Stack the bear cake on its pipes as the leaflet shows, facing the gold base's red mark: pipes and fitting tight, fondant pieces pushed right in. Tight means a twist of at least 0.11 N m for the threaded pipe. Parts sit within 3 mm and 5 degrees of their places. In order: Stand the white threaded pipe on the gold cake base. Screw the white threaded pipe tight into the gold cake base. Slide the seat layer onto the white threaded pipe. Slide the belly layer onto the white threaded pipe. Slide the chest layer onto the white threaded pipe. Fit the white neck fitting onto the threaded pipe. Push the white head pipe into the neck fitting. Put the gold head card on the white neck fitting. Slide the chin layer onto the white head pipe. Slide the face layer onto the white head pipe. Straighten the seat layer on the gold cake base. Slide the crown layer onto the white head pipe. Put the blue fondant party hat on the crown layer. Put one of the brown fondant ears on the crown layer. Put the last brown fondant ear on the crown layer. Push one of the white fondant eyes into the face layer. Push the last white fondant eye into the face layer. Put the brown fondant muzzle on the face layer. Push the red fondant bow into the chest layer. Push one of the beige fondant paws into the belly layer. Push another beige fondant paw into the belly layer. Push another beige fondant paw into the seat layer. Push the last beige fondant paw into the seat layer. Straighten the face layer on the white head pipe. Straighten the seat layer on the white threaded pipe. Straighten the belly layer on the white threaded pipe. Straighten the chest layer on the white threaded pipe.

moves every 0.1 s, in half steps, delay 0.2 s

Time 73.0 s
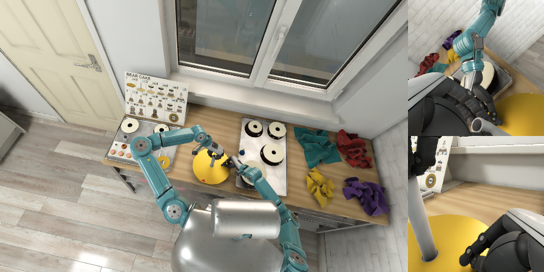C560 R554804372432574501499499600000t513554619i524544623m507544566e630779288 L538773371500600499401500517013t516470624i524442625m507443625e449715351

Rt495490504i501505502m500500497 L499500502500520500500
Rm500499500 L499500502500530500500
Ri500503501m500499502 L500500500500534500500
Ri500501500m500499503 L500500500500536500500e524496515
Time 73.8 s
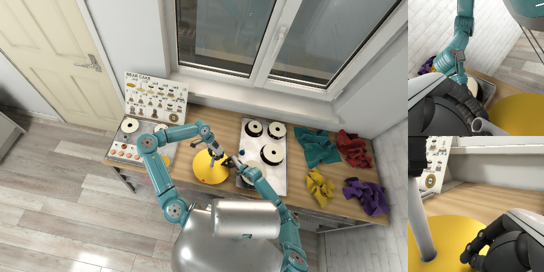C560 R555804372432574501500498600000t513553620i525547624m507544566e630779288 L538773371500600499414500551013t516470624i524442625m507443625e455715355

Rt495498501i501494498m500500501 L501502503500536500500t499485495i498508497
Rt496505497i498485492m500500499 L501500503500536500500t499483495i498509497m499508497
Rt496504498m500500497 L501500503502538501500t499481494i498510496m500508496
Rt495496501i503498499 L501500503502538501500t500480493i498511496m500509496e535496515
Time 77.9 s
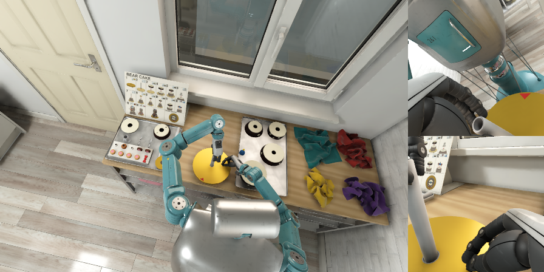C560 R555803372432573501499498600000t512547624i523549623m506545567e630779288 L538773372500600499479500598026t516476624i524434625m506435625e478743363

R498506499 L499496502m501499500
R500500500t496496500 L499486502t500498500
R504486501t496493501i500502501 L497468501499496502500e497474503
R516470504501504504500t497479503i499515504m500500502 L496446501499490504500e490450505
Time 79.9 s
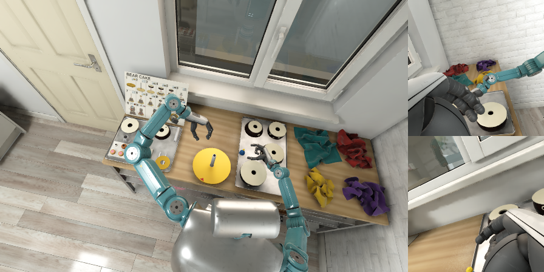C560 R596790390414541530533501594051t515502624i515592625m506543574e641777281 L516721374526581448405514474042t515481624i524425625m507425625e442723347

L495468502492492497500t500515500i500486500m500486500
L500464500498498499500
L500470500
L500478500
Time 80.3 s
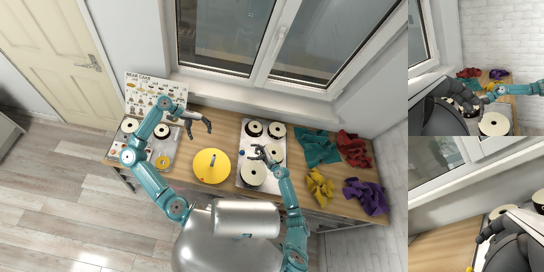C560 R596790390414541530533501594051t515502624i515592625m506543574e641777281 L514715374534575444408514463077t515499624i524407625m507407625e440722345

L500488500
hold
hold
L500500500
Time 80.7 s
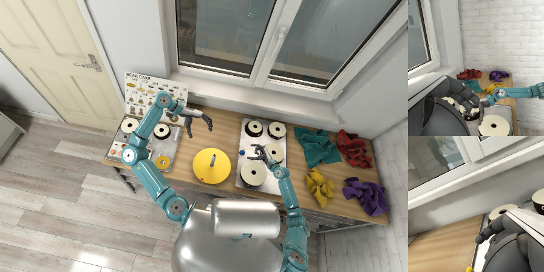C560 R595790390414541530533501594051t515502624i515592625m506543574e641777281 L514711374534575444408514463081t515501624i524405625m507405625e442721346

hold
hold
hold
L501500498
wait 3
B498497500
B493489500
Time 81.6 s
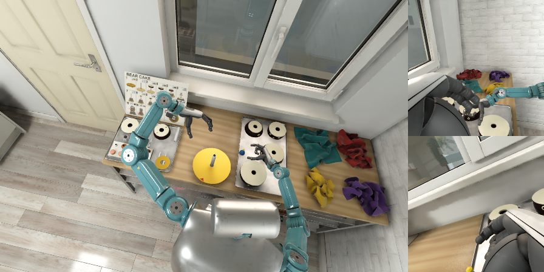C560 R595790390414541530533501594051t515502624i515592625m506543574e641777281 L514711374534575444408514463081t515501624i524405625m507405625e442721346

B486477500
B478465500
B473457500
B470453500
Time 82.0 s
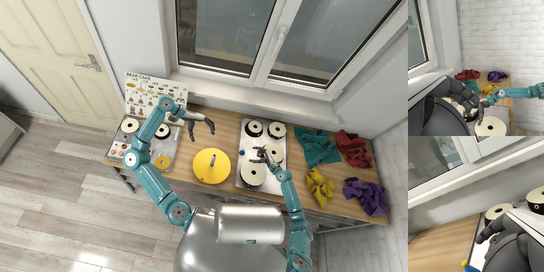C560 R600790384414541530533501594051t515502624i515592625m506543574e645777276 L518711368534575443408514463081t515501624i524405625m507405625e445721341

B470453500
B473457500
B479465500
B486476500
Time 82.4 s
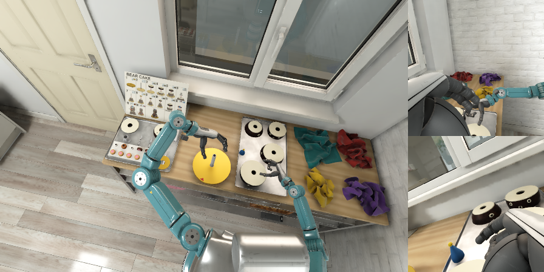C560 R614790363414541530533501594051t515502624i515592625m506543574e658777256 L532711346534575444408514463081t515501624i524405625m507405625e458721321

B493489500
hold
hold
hold
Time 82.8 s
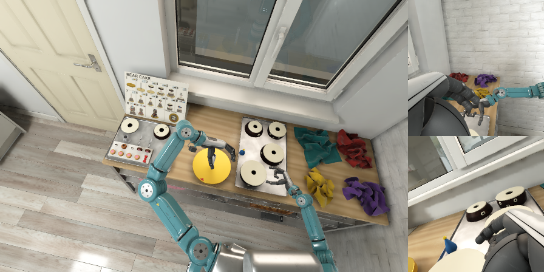C560 R620790354414541530533501594051t515502624i515592625m506543574e665777245 L538711337534575444408514463081t515501624i524405625m507405625e466721310

hold
hold
hold
R500518500 L507512505499492504500
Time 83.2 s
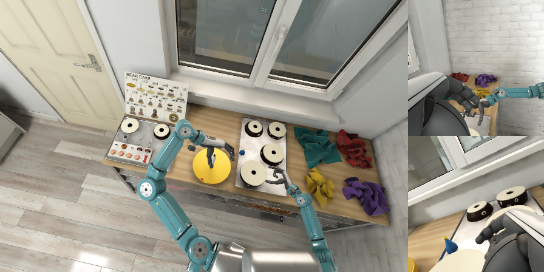C560 R619790354414541530533501594051t515502624i515592625m506543574e665777245 L538711338534575444408514463081t515501624i524405625m507405625e466721311

R502536501502500501500 L516524508495480507500
R501544503 L525542513493468513500
R501540503 L533558520491456518500
R502526501 L541570523490448522500
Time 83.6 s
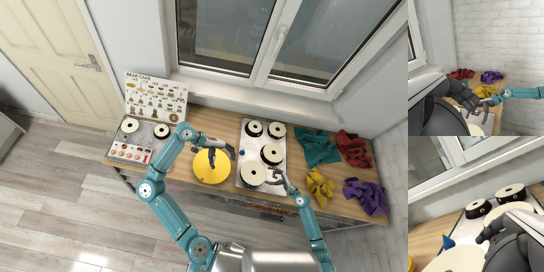C560 R619795354414541530533500594051t515502624i515592625m506543574e664779245 L540714339537575446412510454081t515501624i524405625m507405625e465721310

L545574522487442523500
L545574522488442521500
L543572522490444522500
L545572522490444522500
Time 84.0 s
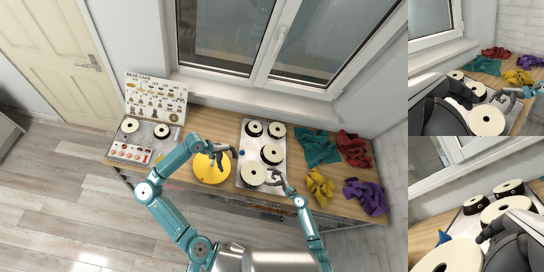C560 R620799355414541530533500594051t515502624i515592625m506543574e662780245 L550732345544578456440489421081t515501624i524405625m507405625e462723307

R500500500 L548574521490442522500
L550578522489440524500e545496540
L549578524487438523500
L547574523490440522500
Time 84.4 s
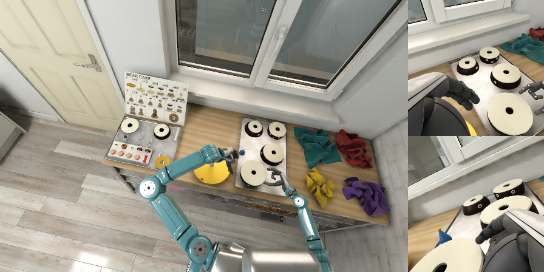C560 R620799355414541530533500594051t515502624i515592625m506543574e662780245 L559746350546582467475477406081t515501624i524405625m507405625e466724311

L546572521490444522500
L548572521490442522500
L550574522487440523500
L550574522487442523500e614508537
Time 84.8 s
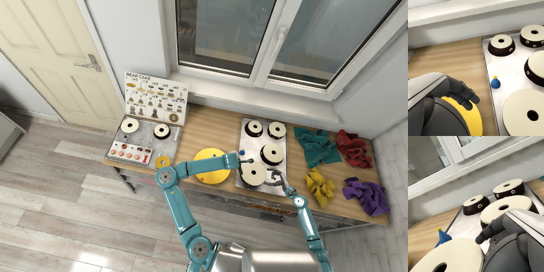C560 R620799355414541530533500594051t515502624i515592625m506543574e662780245 L569762355543588480521468407081t515501624i524405625m507405625e481724321

L548572521490444522500e616510527
L547574523490444522500
L549576524489442524500
L547572523490446522500
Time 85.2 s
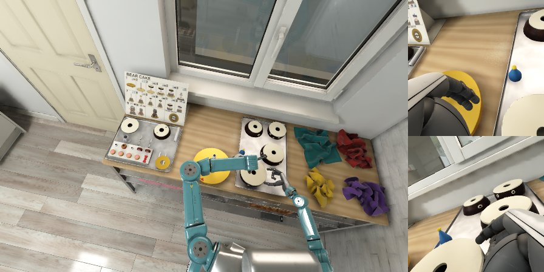C560 R620799355414541530533500594051t515502624i515592625m506543574e661780245 L581780361533594489567469432081t515501624i524405625m507405625e511728330

R500500500 L542564519491452518500
L531548513495464515500
L520532509497476509500
L511516506499486504500
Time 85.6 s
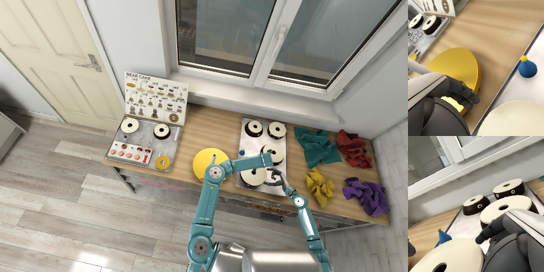C560 R620799355414541530533500594051t515502624i515592625m506543574e662780245 L588793364523597491588476460081t515501624i524405625m507405625e531733328

hold
hold
hold
hold
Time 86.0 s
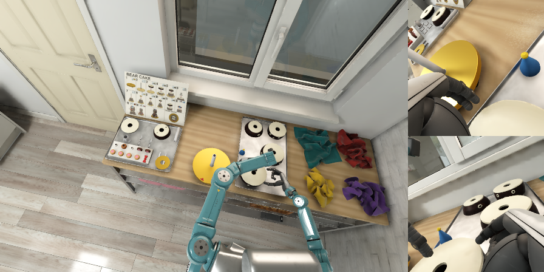C560 R620799355414541530533500594051t515502624i515592625m506543574e661780245 L590796365521598492592478468081t515501624i524405625m507405625e541735326

hold
L499500502
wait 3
L501506498
L499516497
L499526497
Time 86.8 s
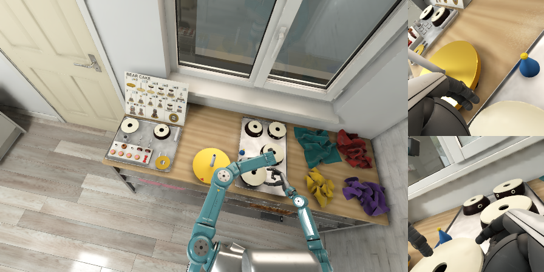C560 R620799355414541530533500594051t515502624i515592625m506543574e661780245 L590796366521598492592478467081t515501624i524405625m507405625e541735326

L501534498
L501540498
L500540500t500497500i500504500m500503500
R501500498 L498530499t500491500i500509500m500508500
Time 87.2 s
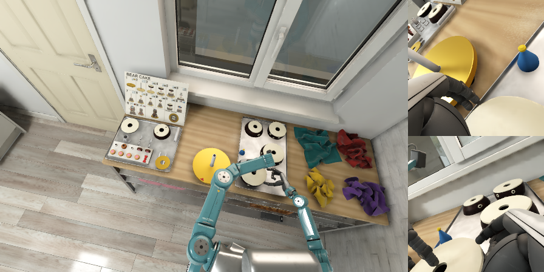C560 R620799355414541530533500594051t515502624i515592625m506543574e661780245 L590802365521598492592478467081t515501624i524405625m507405625e541738325

L500518500t500487500i500513500m500512500
L500508500499500497500t500488500i500513500m500512500
L499502502498500495500t500499500i500501500m499500500
L497500501498500493500t500493500i499503500m500501499
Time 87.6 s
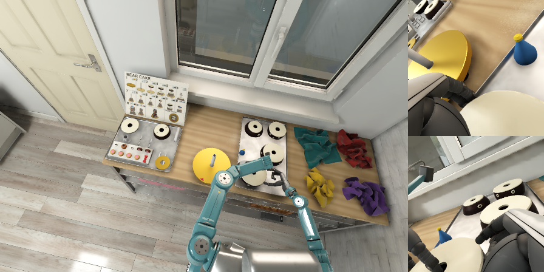C560 R620799354414541530533500594051t515502624i515592625m506543574e662780245 L590808365521598492592478468066t515494624i524413625m507413626e542742324

Lt501484500i499505500m500504499
L497500501499500496500t501480499i499509500m500508499e489492507
L499500502498500495500
L497498501496500492500t501482499i499511500m500509499
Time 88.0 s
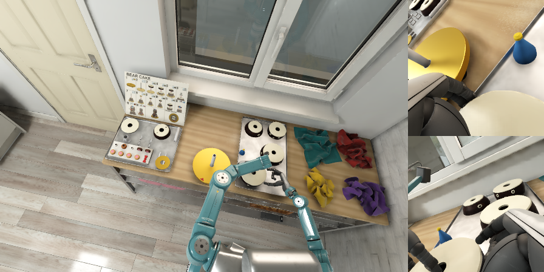C560 R620799354414541530533500594051t515502624i515592625m506543574e662780245 L590808365524597491591474468064t515493624i524414625m507414625e540742325

L496496501495500490500
L493494502495500483500
L492494504493500478500
L490492503492500476500
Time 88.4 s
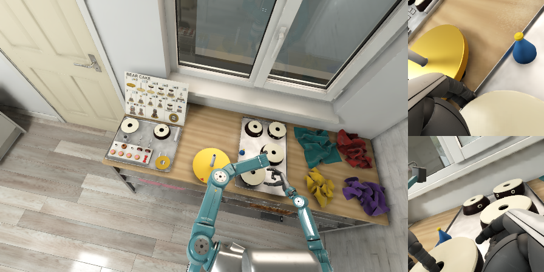C560 R620799354414541530533500594051t515502624i515592625m506543574e662780245 L590808365530595489589468468061t515491625i523415625m507415625e537741326

L490494503490500473500
L490496505490500473500
L490498505490500473500
L490500503490500473500
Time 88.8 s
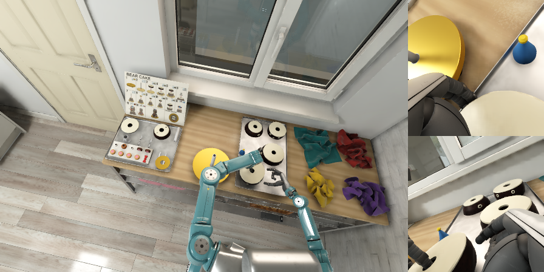C560 R620799354414541530533500594051t515502624i515592625m506543574e662780245 L588806366545588484583452471059t516490625i523416626m507416625e527742328

L490502503490500473500
L490504503490502473500
L490506503490502473500t499484498i500508499
L493506502491500478500
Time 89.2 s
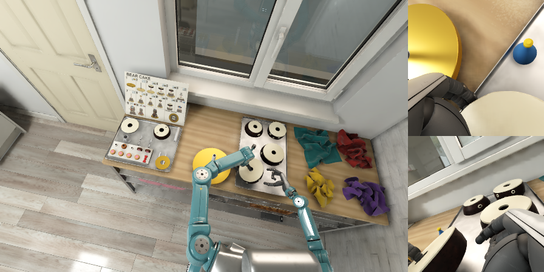C560 R620799354414541530533500594051t515502624i515592625m506543574e662780245 L587804366559578479573437474057t516489625i523417626m506418625e518743328

L495508502493500483500
L498510499496500488500
hold
hold
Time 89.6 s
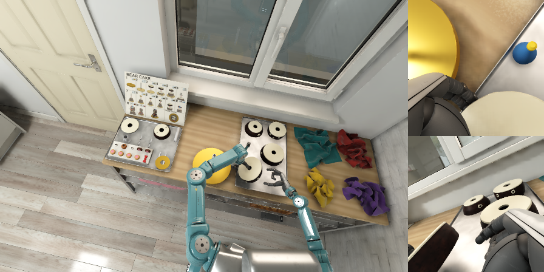C560 R620799354414541530533500594051t515502624i515592625m506543574e662780245 L585803367569569476565427477054t515488625i523419625m506420625e511746328

L503510499
hold
hold
R501500504
hold
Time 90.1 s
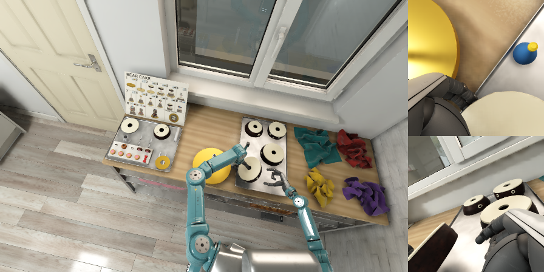C560 R620799354414541530533500594051t515502624i515592625m506543574e662780245 L585803367569568476565427477053t515487624i523419625m506420624e511746328

R499500502
hold
hold
R495498502499502497500
R488494504498504495500
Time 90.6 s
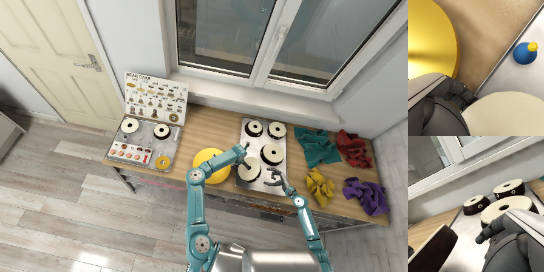C560 R619799355414541530533500594051t515502624i515592625m506543574e662780245 L585803367569568476565427477052t515487624i523419625m506420624e511746328

R478492507496504492500
R469494510493504491500
R459506515494504492500
R453518519
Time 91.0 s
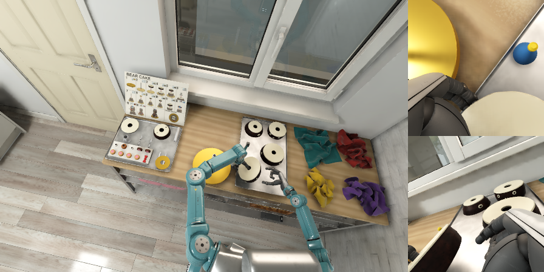C560 R616798355416545531535500594051t515502624i515592625m506543574e662779246 L585803367569568476565427477052t515486624i523419625m506420624e511746328

R446530521500500500500
R446536521501500503500
R450534520501500503500
R458528517501500503500 Lt499488499m500501501
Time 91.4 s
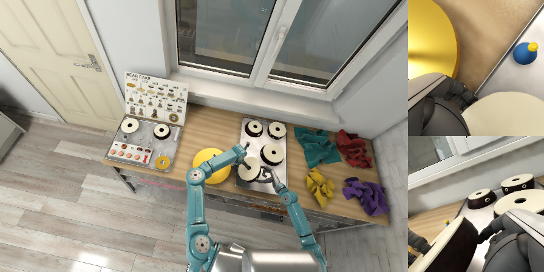C560 R604803360417547532536501593051t515502624i515592625m506543574e653780251 L585803367569568476565427477051t515486624i523419625m506420624e511746328

R470518513
R482506508499500502500i500500501 L503506497t499491499i500504500m500501500
R492494506 L503502497t500497500i500501500m500500499
R496488505501502503500 L503498497499502497500t501501500i500499500m500500499
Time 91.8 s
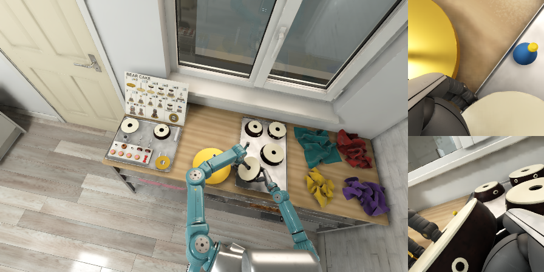C560 R598807362417546532536501593051t515502624i515592625m506543574e647780254 L585803367569568476564427477051t514486624i523419625m506420625e511746328

R497482503i500499500 L505490498t501502500i500499500m500499499
R497476501 L504480499498502499500t500503500i500499500m500499500
R498472499t501500500 L504470501500502500500t500504500i500499500m500499500
R498472499 L502466501499504502500t500507500i500496500m500496500
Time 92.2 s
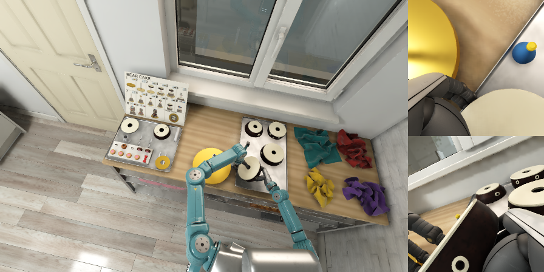C560 R597804363416544533537501593051t514502624i515592626m506543574e646781254 L586802367569568475564426477056t515487624i524416625m506416625e511745328

R500470500500500500500e511492504 L502466501501504504500t500510500i500492500m500491500
R500470500501498503500 L502466501502502507500t500508500i500492500m500492500
R499468502505498510500 L504464499504502512500m500494500e515470505
R497470501507500517500 L505460498507502517500i500499500m500499500
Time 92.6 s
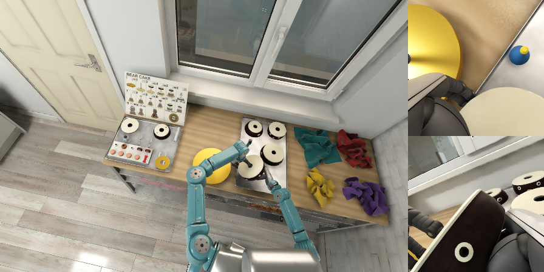C560 R597798363416544532537501593051t514502624i515592625m506543574e648780254 L586795367567569474565428476071t515494625i524408625m506408625e512742329

R496470501511500523500t502501501i501500500 L505456498509500522500t500504499i500502500m500502500
R496472501512500526500 L506454496511500527500t500505499i500503500
R497470501513500528500 L508452494513500530500t500496500i500504501m500503501
R500468500511500527500 L508454494513500528500t500488500i499506501m500506500
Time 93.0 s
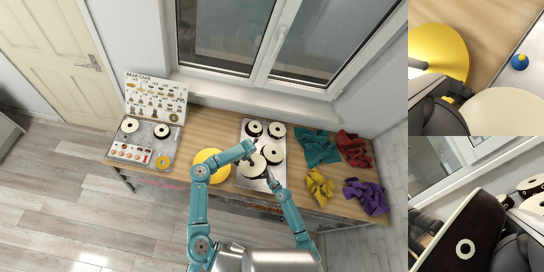C560 R596791363411530534536501593051t514502625i515592625m506543574e649780254 L586786367557579477574439472076t515496624i524406625m506405625e516736330

R503468497509502522500t502503500i501495500m500500499 L511456493509502522500
R505466493507506515500t501510500i501488500m500500497 L513458494505504515500t500505500i500502500m500502500
R508466490504508508500t501518500i501481500 L515464493504508508500t500510500
R511466487501508503500t501512500i501490501m500500497 L516468491501508503500t500511499
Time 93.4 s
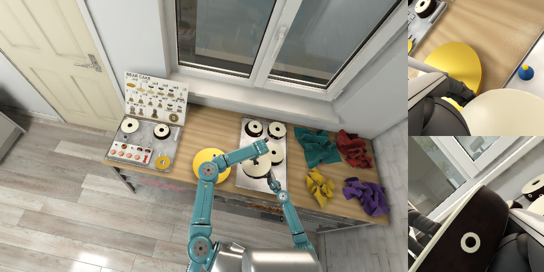C560 R596784363408511537537500593048t514504625i515589625m506543574e647782252 L587777366541590483583456467065t515489624i524409626m506409625e525728330

R516462485500510500500t501503500i500500501m500500497 L521466488500510500500t500504500
R519458481500512500500t501495500i500507500m500500497 L526460486500514500500
R529448472500520500500t501492500i500508500m500500497 L539450480502520501500t500499500e531466492
R539442463500526500500t502493500i501507500m500500497 L549442475502528501500e543452488
